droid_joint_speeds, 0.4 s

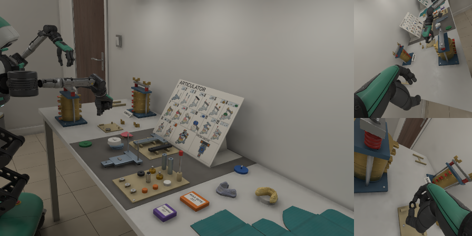R joints 111 35 -101 83 118 -52 -36, 588 -37 63, 0 1 -100, 25 97 1, 9, tips 18 30 107, 18 62 108, 6 45 64, -10 41 58, -21 41 52. L joints 147 102 -89 123 111 -92 -1, 369 350 263, 0 -1 -100, -86 51 0, 36, tips 15 -21 124, 24 -72 125, 7 -73 125, -10 -40 66, -21 -39 59. Torso joints 155. Base. Camera 650 -1449 513, 22 93 -31, 98 -21 6

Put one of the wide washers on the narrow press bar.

[0.41, 0.01, 0.03, 0.28, 0.01, -0.12, 0.56, 1.00, 0.000, 0.000, 0.000, 0.000, 0.000, 0.000, 0.000, 0.000, 0.000, 0.000, 0.003, -0.003, 0.000, 0.000, 0.000, 0.00, 0.00, 0.00, 0.00, 0.00, 0.00, 0.00, 0.62, 0.000, 0.000, 0.000, 0.000, 0.000, 0.000, 0.000, 0.000, 0.000, 0.000, 0.000, 0.000, 0.000, 0.000, 0.000, 0.000, 0.000, 0.000, 0.000]
